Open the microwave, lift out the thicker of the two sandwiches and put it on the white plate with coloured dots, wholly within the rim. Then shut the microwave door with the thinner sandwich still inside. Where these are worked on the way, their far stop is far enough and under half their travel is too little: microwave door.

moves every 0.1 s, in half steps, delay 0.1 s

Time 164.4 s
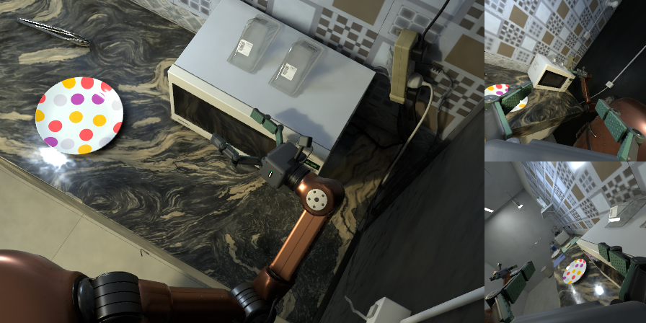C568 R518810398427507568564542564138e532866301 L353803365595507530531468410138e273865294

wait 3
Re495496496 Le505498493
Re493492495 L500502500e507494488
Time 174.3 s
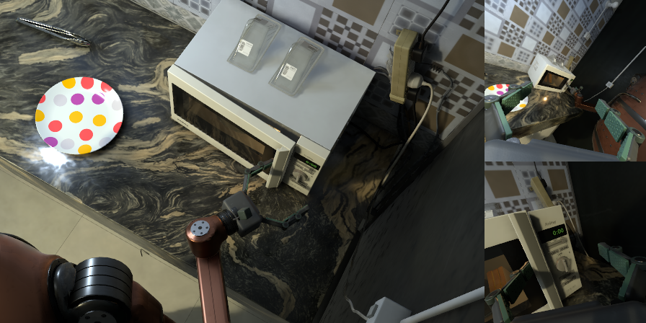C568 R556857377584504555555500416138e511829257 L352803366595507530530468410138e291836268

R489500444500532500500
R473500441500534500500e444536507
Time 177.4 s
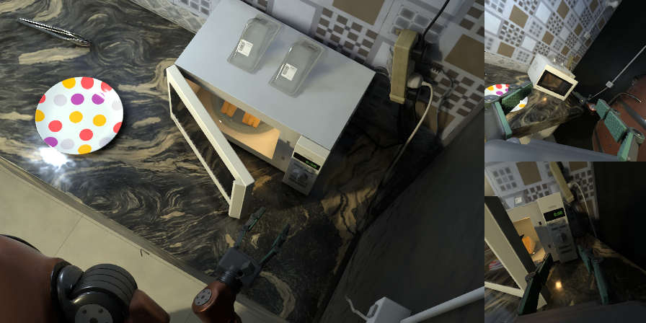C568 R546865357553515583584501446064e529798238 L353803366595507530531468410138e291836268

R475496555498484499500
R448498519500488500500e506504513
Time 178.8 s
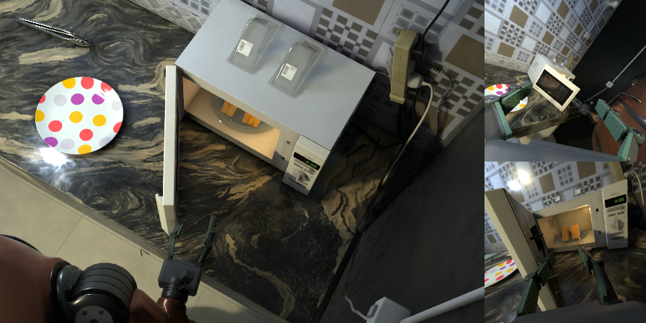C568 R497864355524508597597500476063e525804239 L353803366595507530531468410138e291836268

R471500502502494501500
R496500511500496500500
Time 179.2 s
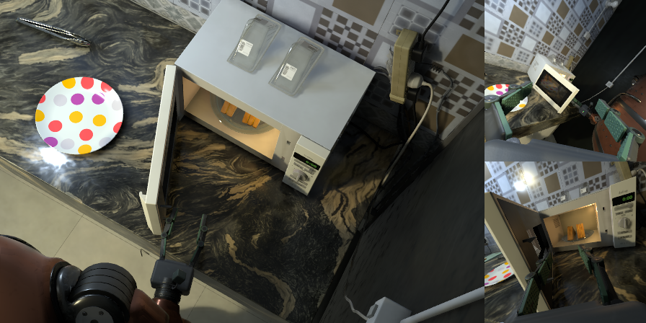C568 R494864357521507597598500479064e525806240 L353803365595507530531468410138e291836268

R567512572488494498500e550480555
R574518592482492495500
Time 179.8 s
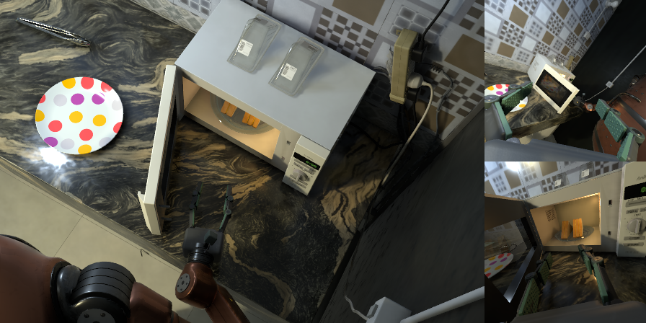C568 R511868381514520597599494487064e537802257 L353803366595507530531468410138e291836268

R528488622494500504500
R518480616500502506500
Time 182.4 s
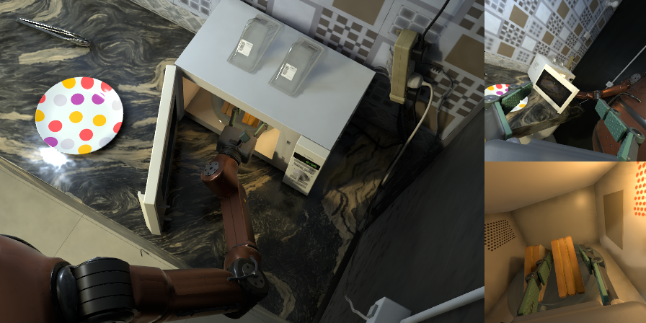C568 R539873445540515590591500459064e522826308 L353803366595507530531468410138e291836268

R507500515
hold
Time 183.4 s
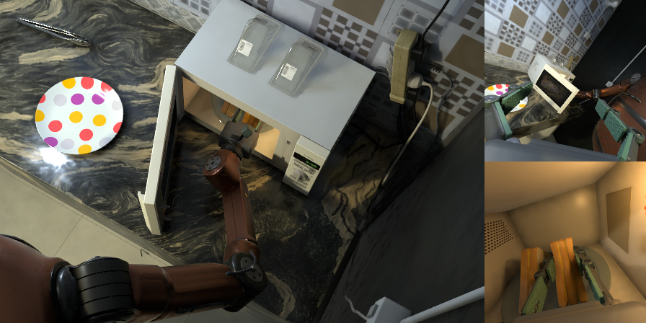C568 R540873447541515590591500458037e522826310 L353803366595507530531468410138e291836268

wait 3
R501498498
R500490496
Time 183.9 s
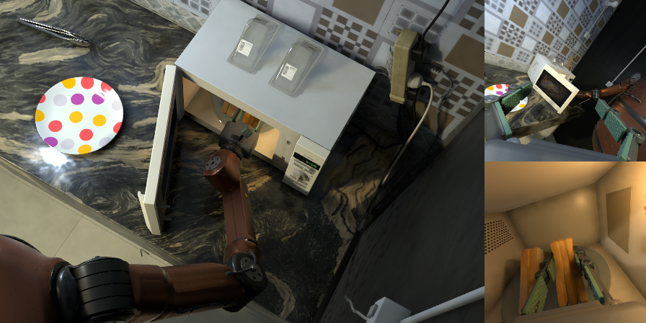C568 R540873447541515590591500458037e522826310 L353803366595507530531468410138e291836268

R498480493
R497474492
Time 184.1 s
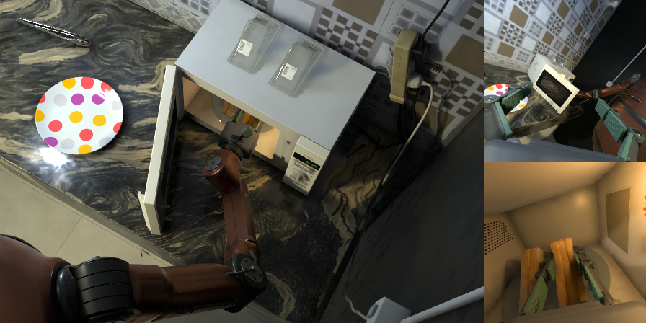C568 R540873447541515590591500458036e522826309 L353803366595507530531468410138e291836268

R497474492
R498482495
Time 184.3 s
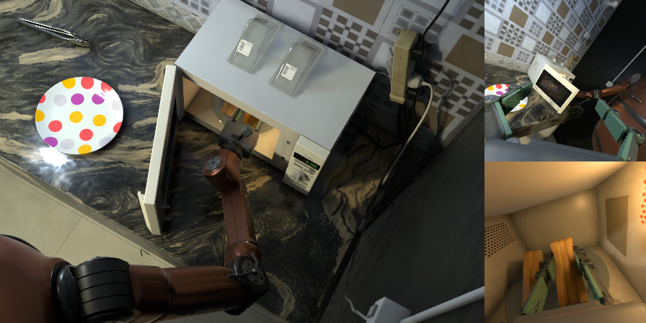C568 R540870446541515590591500458036e522826308 L353803366595507530531468410138e291836268

hold
hold
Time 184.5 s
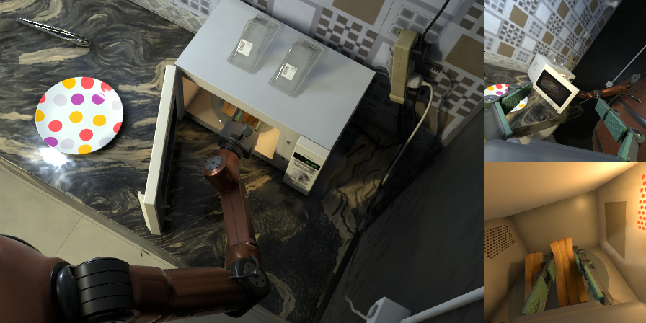C568 R540869446541515590591500458036e523825307 L353803366595507530531468410138e291836268

hold
R490496481
R481496461
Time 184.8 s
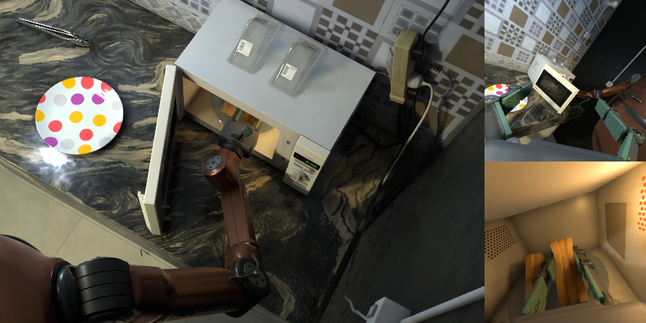C568 R540869446541515590591500458036e523825306 L353803366595507530531468410138e291836268

R468494432500498500500
R459494412500496500500
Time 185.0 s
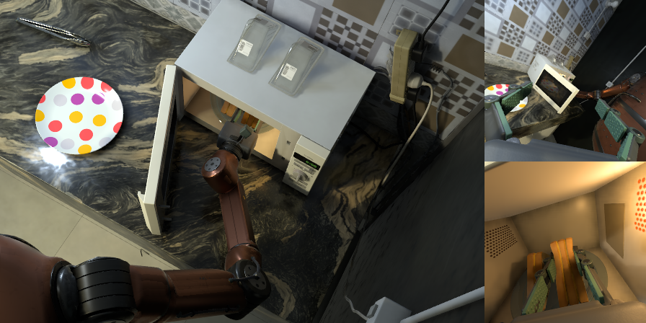C568 R538869442541516590591500458036e524826301 L353803366595507530531468410138e291836268

R449492397500492500500e527482407
R444490389500488500500
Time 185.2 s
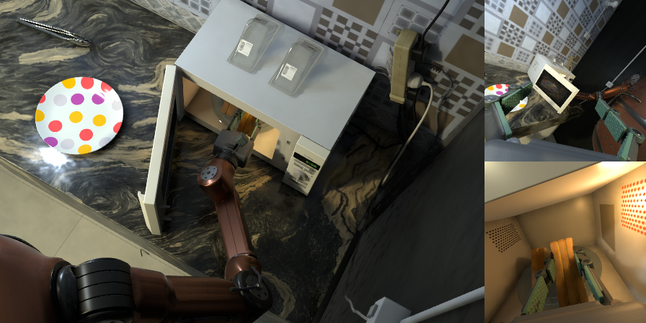C568 R534868434540516590591500460036e526825294 L353803366595507530530468410138e291836268

R439488385500480500500
R433488383499474502500
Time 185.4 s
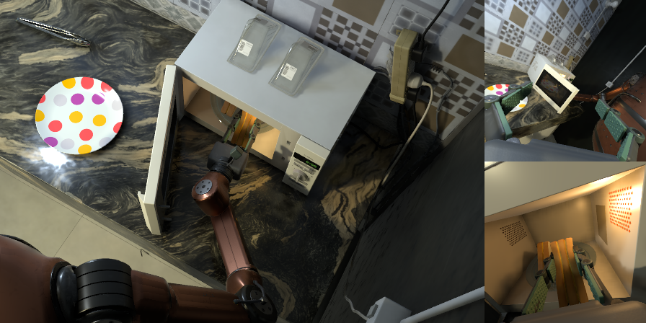C568 R529867425537516592593500463036e529822285 L353803366595507530530468410138e291836268

R428482385497466501500
R425470392497464503500
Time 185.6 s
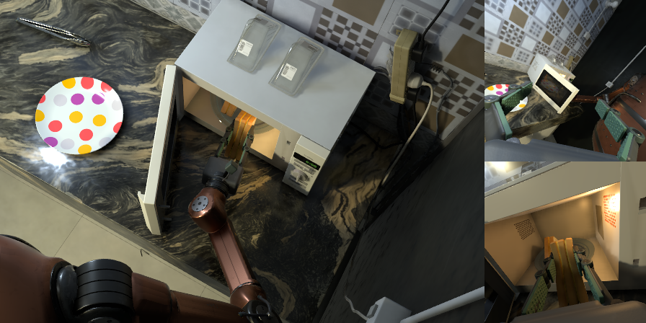C568 R524866415529517594595500470036e532816276 L353803366595507530530468410138e291836268

R432442414497468503500
R442412439498478506500
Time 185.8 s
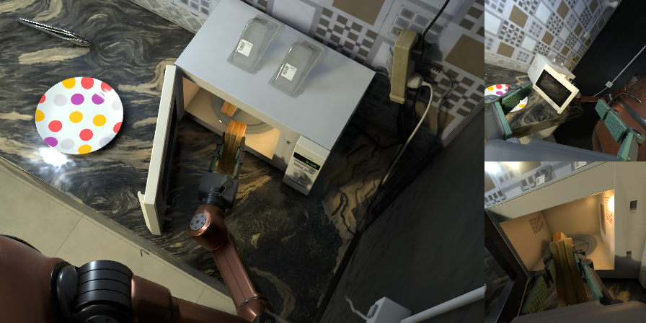C568 R517863405519519596598500480036e537809270 L353803365595507530530468410138e291836268

R456386475499492508500e534434472
R467372502499504508500e527452495
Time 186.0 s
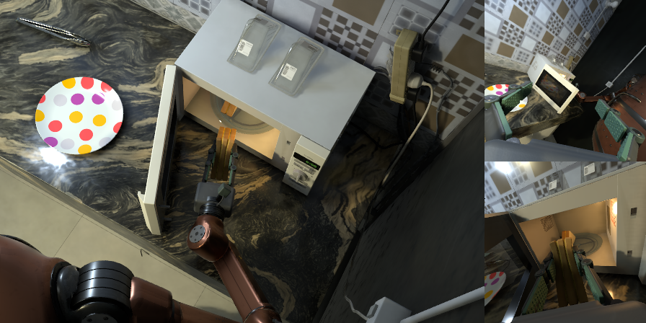C568 R513856400513520597599502486036e540802266 L353803365595507530530468410138e291836268

R468370518502508507500e523464517
R461372519504506506500e521470529
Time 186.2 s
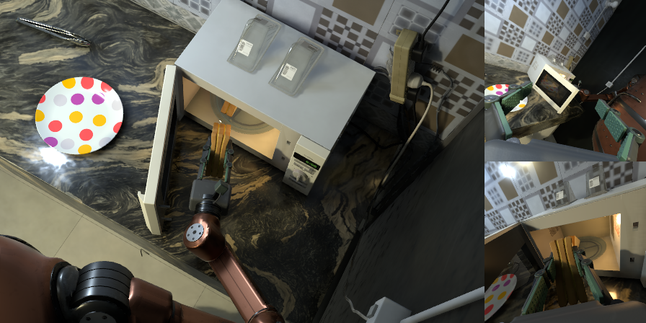C568 R510844401514521597599505485036e542798268 L353803365595507530530468410138e291836268

R449376517507502503500
R437380514511498500500
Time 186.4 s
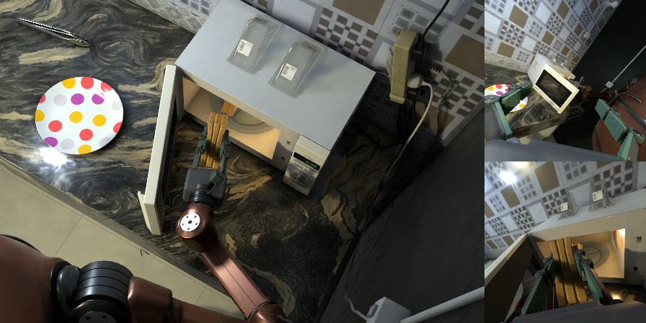C568 R506834403515520597598507483036e545796271 L353803366595507530531468410138e291836268

R420390512511494498500
R407406514512490496500
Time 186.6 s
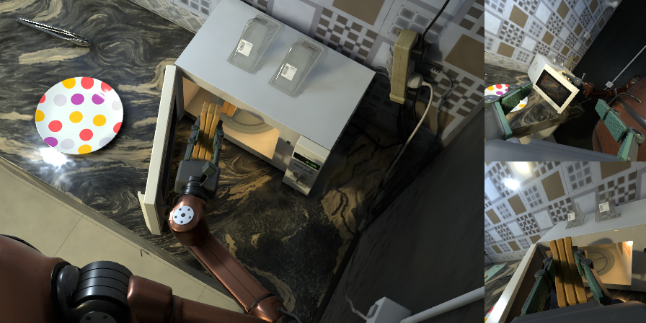C568 R501823404514518597599507484036e546795274 L353803365595507530531468410138e291836268

R390434518
R377460524506494496500
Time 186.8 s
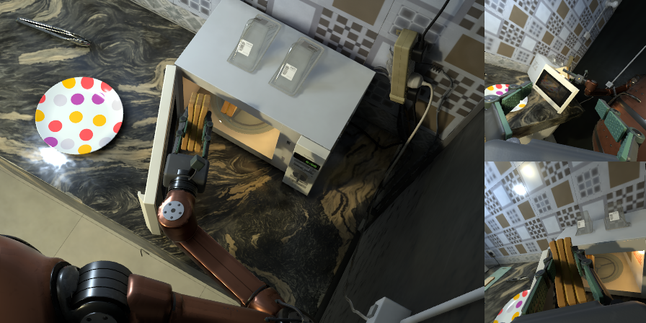C568 R493816405512515598599506487036e545797280 L353803366595507530531468410138e291836268

R370488527504496495500
R368508531500498494500
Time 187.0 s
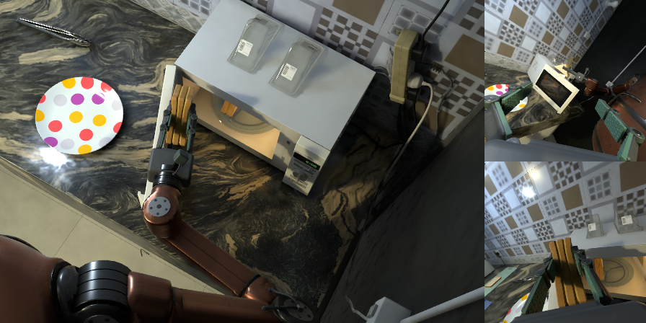C568 R485813407511513598599506488036e544801284 L353803365595507530531468410138e291836268

R371524530498500495500
R371534530496502494500
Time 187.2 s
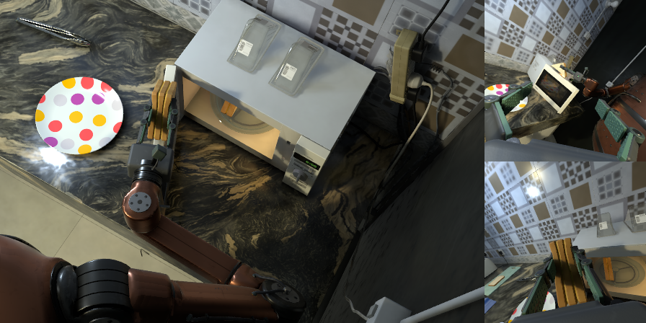C568 R474813409511512599599504489036e538810294 L353803366595507530531468410138e291836268

R373542531493502495500
R375548531493502495500
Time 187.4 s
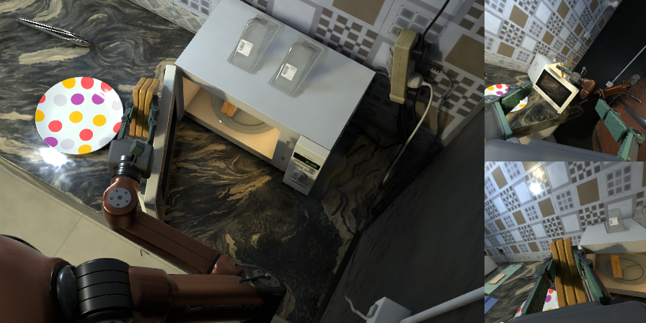C568 R463816412512513598599502487036e529821302 L353803366595507530531468410138e291836268

R379554531493502495500
R383562532495504496500
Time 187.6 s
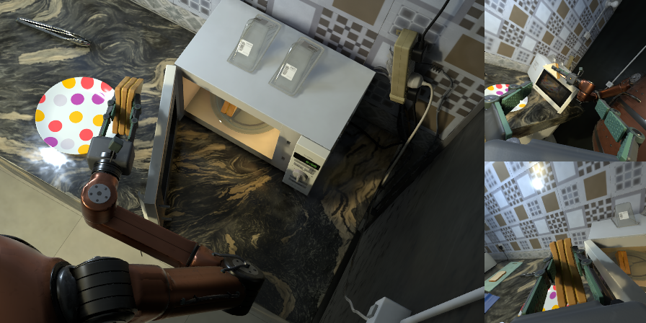C568 R450821415514515598599500486036e513832312 L353803366595507530531468410138e291836268

R389570533495504496500
R395578535496506499500
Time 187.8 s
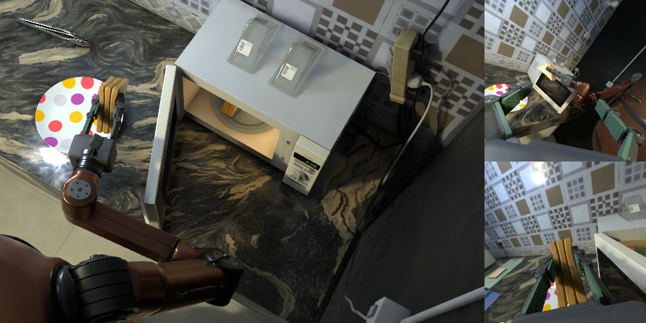C568 R440826418516516597599498484036e503837317 L353803366595507530531468410138e291836268

R405586537496506499500
R413594537498506499500
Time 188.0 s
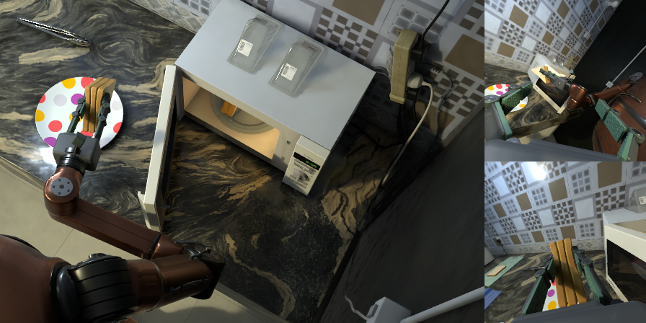C568 R433832421517517597599497483036e498839319 L353803366595507530531468410138e291836268

R423602539498506499500
R431608540499506502500
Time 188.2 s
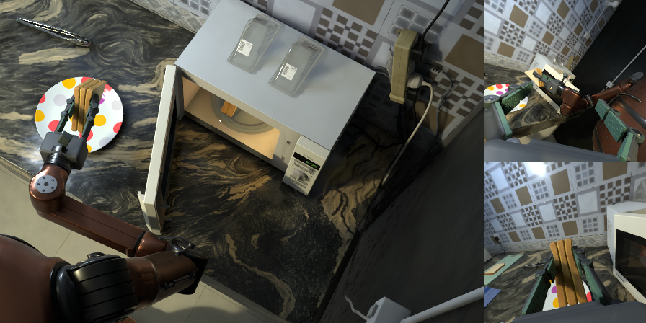C568 R425839424520517597598497481036e489842321 L353803366595507530531468410138e291836268

R440610539499506502500
R452610537500506504500
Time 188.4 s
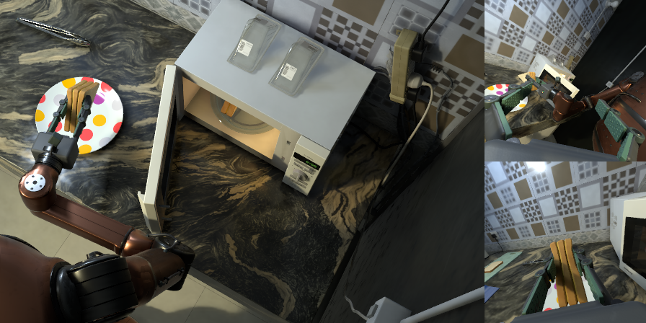C568 R419849428522517596598497478036e481843324 L353803366595507530531468410138e291836268

R464604533500506504500
R474596529500504504500
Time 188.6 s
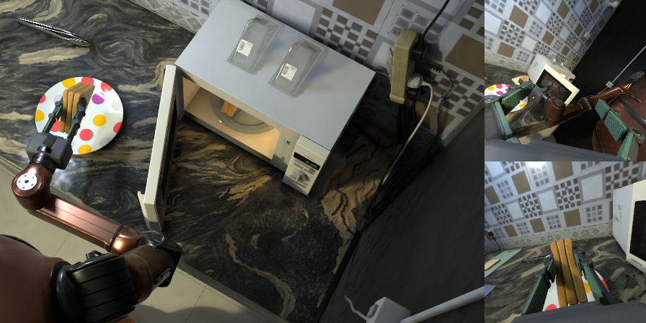C568 R413860432525516596597498475036e471844326 L353803366595507530531468410138e291836268

R483578523501504503500
R489560517
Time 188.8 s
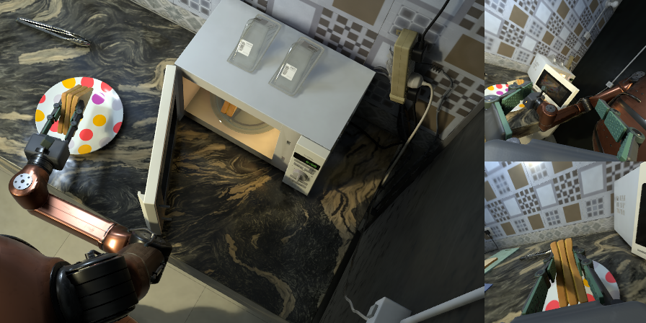C568 R411867434526516595597499474036e468844327 L353803366595507530531468410138e291836268

R494536511
R499516504499500502500
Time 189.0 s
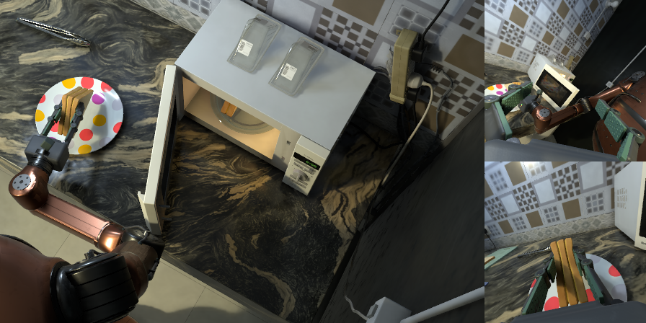C568 R410874436527515595596500473036e464844329 L353803366595507530531468410138e291836268

hold
hold
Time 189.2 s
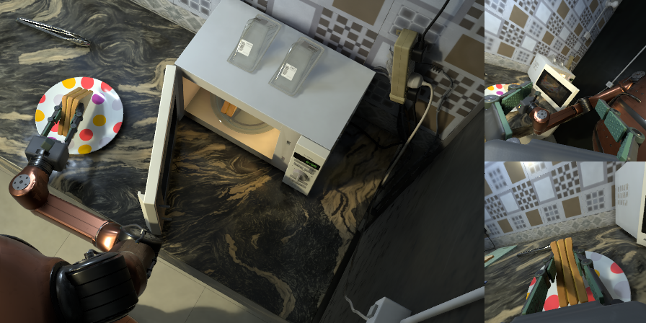C568 R409875436527515595596500473036e464844329 L353803366595507530531468410138e291836268

hold
R501518503
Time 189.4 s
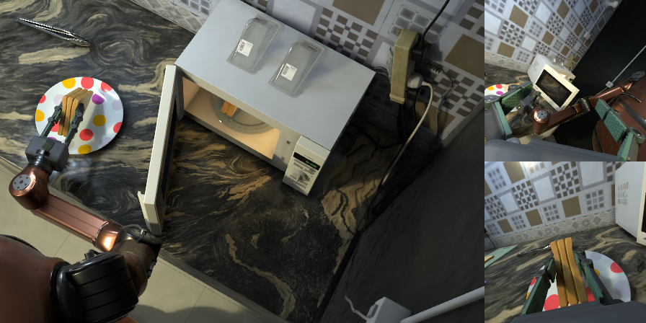C568 R410875436527516595596500473036e464844329 L353803366595507530531468410138e291836268

R500534504
R500546504
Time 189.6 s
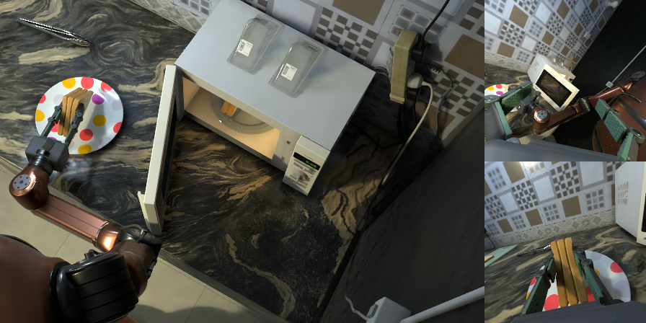C568 R410876436527516595596500473036e463844329 L353803366595507530531468410138e291836268

R500544504
R500538504
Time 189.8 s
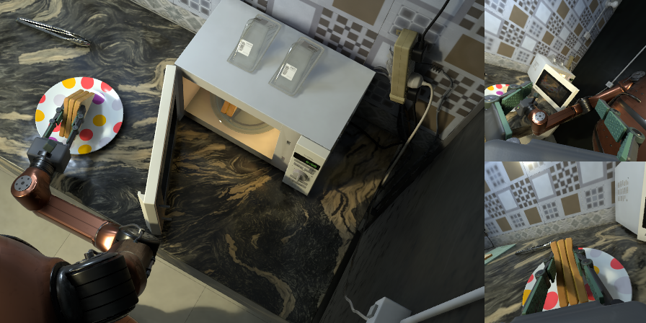C568 R410879437527516595596500473036e462843329 L353803366595507530531468410138e291836268

R501532503
R501526503
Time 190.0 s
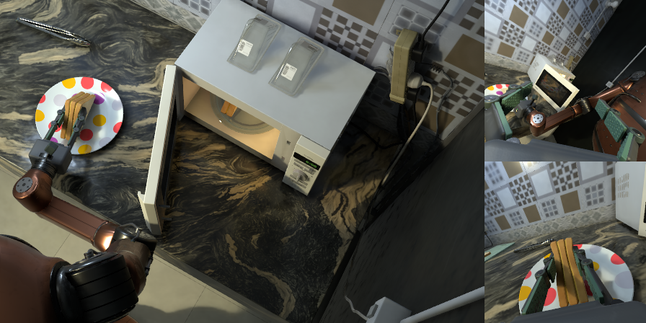C568 R410884437527516595596500473036e460843330 L353803366595507530531468410138e291836268

R501522503
hold
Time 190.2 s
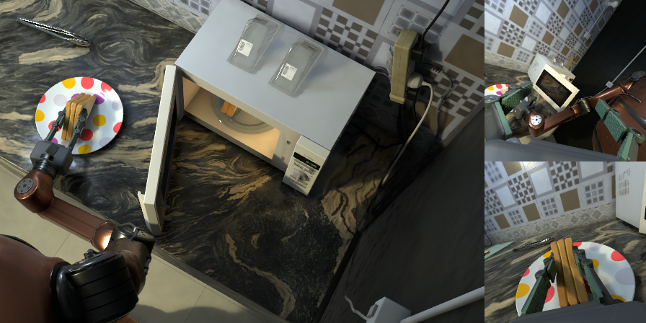C568 R410886437527516595596500473036e459843330 L353803366595507530531468410138e291836268

R500506500498500499530
hold
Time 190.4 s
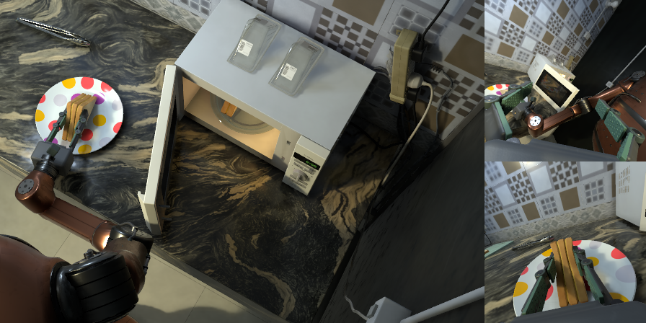C568 R410887438527515595596500473036e459843330 L353803366595507530531468410138e291836268

hold
hold
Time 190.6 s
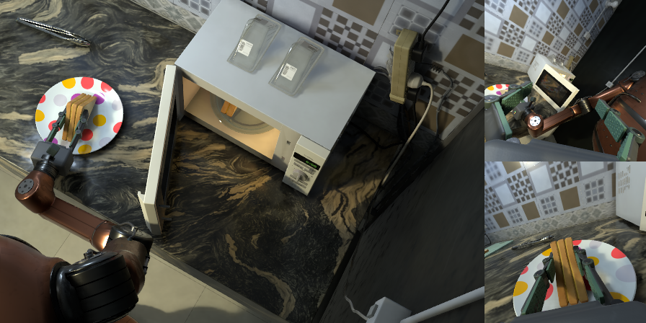C568 R410887438527516595596500473045e459843330 L353803366595507530531468410138e291836268

hold
hold
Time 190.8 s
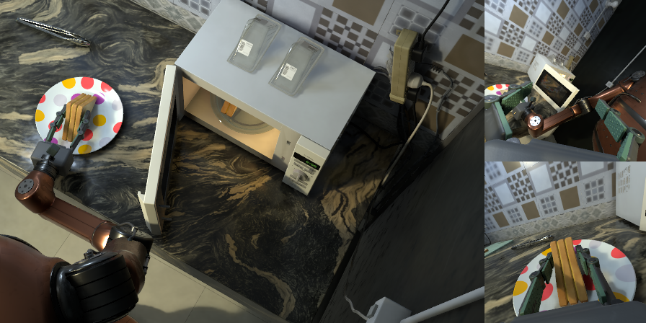C568 R410887438527516595596500473061e459843330 L353803366595507530531468410138e291836268

hold
hold
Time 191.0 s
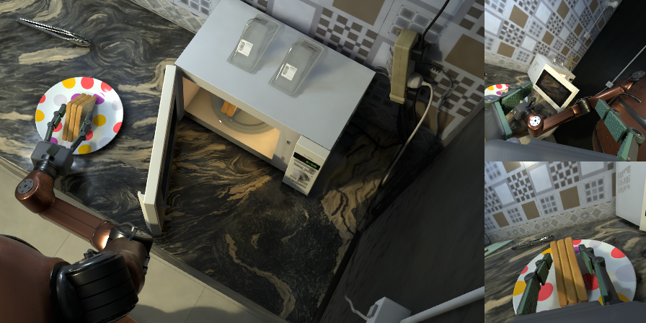C568 R410887438527516595596500473066e459843330 L353803366595507530531468410138e291836268

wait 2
R499480497
R498456495
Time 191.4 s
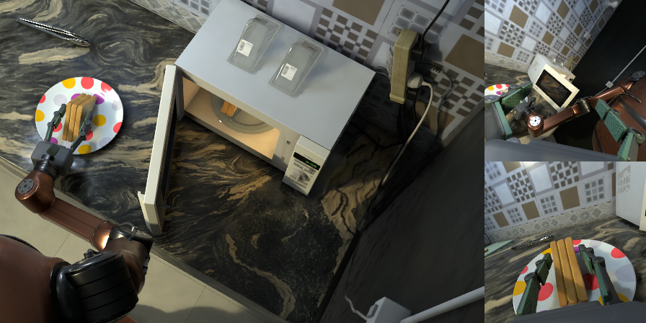C568 R410887438527516595596500473066e459843330 L353803366595507530531468410138e291836268

R497428490
R501410487500500500482e536500496
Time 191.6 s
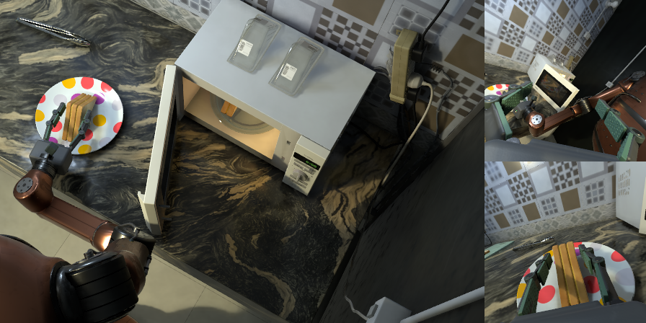C568 R409881437527517595596500473066e461844329 L353803366595507530531468410138e291836268

R512400479502504501500
R527398468502510501473
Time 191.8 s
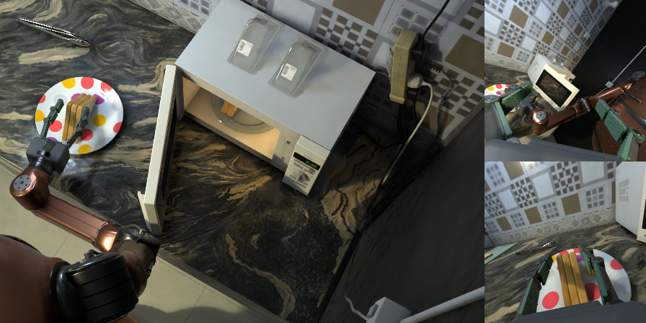C568 R409875436527517595596500473061e463844329 L353803366595507530530468410138e291836268

R555410452502518501500
R575422439503524499478
